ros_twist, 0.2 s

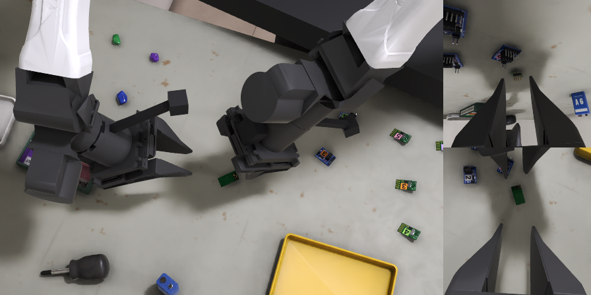R 430 -54 69, -25 52 -82, 88 47 3, 31. L 380 24 30, 46 -41 -79, 66 75 0, 27. Camera 691 126 862, -35 -17 -92, -46 89 2

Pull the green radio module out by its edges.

right_twist: {linear: {x: 0.000, y: 0.000, z: 0.000}, angular: {x: 0.00, y: 0.00, z: 0.00}}
right_gripper: {position: 0.031}
left_twist: {linear: {x: -0.006, y: 0.004, z: -0.035}, angular: {x: 0.04, y: 0.04, z: 0.05}}
left_gripper: {position: 0.027}
